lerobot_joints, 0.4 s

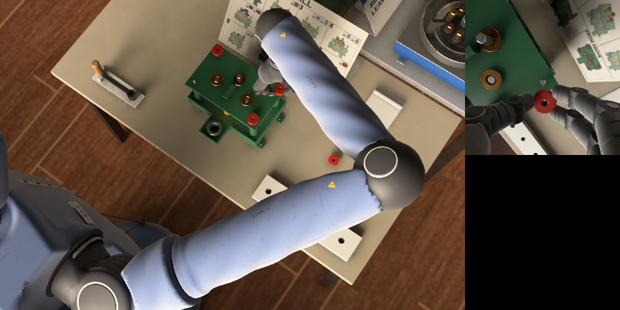R joints 114 35 -121 111 -67 13 -162, 722 -182 1008, 0 0 -100, 82 -58 -1, 20, tips 0 -22 176, 15 22 178, -15 21 177. Torso joints 733. Base. Camera 196 -504 2509, 19 20 -96, 59 -81 -5
{"j1.pos": 114.4, "j2.pos": 34.8, "j3.pos": -121.3, "j4.pos": 110.9, "j5.pos": -67.4, "j6.pos": 12.7, "j7.pos": -161.5, "grip.pos": 13, "thumb_x.pos": 0.0, "thumb_y.pos": -21.5, "thumb_z.pos": 175.6, "index_x.pos": 15.2, "index_y.pos": 21.5, "index_z.pos": 177.6, "middle_x.pos": -15.2, "middle_y.pos": 20.7, "middle_z.pos": 177.3, "t1.pos": 733.1, "forward.pos": 0.0, "left.pos": 0.0, "turn_left.pos": 0.0}

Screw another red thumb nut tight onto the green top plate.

{"j1.pos": 114.2, "j2.pos": 34.7, "j3.pos": -121.3, "j4.pos": 110.8, "j5.pos": -67.3, "j6.pos": 12.7, "j7.pos": -161.5, "grip.pos": 4, "thumb_x.pos": 0.0, "thumb_y.pos": -4.2, "thumb_z.pos": 168.8, "index_x.pos": 15.2, "index_y.pos": 7.0, "index_z.pos": 172.8, "middle_x.pos": -15.2, "middle_y.pos": 7.0, "middle_z.pos": 172.5, "t1.pos": 733.2, "forward.pos": 0.0, "left.pos": 0.0, "turn_left.pos": 0.0}
